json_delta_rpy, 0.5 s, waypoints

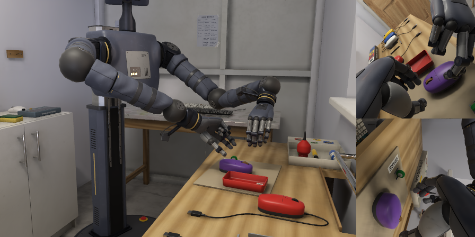R 580 -21 81, 73 26 -64, -29 96 5, 77, tips 15 1 124, 24 93 125, 6 93 125, -10 40 66, -22 39 60. L 637 47 101, 3 -15 -99, -25 96 -15, 26, tips 15 -26 124, 21 -67 126, 4 -67 125, -12 -68 122, -27 -70 109. Base. Camera 1113 -862 358, -66 73 -18, 74 67 1

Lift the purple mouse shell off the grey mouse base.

{"right": {"position": {"x": 4.4, "y": 10.9, "z": -10.5}, "rotation": {"roll": -2.9, "pitch": -0.8, "yaw": 1.6}, "thumb": {"thumb_x": 0.2, "thumb_y": 0.0, "thumb_z": -0.6}, "middle": {"middle_x": 0.0, "middle_y": 0.2, "middle_z": 0.0}, "ring": {"ring_x": 0.0, "ring_y": 0.0, "ring_z": 0.3}, "little": {"little_x": 0.4, "little_y": 0.1, "little_z": 0.3}}, "left": {"position": {"x": -1.2, "y": -3.1, "z": -4.5}, "rotation": {"roll": -4.9, "pitch": 5.8, "yaw": 1.8}, "thumb": {"thumb_x": 0.1, "thumb_y": 0.5, "thumb_z": 0.1}, "index": {"index_x": 0.0, "index_y": -0.1, "index_z": 0.0}, "middle": {"middle_x": 0.0, "middle_y": 0.6, "middle_z": -0.5}, "ring": {"ring_x": 0.0, "ring_y": 0.1, "ring_z": 0.0}, "little": {"little_x": 0.1, "little_y": 0.1, "little_z": 0.0}}, "base": {"forward": 0.2, "left": 0.0, "turn_left": 0.0}}
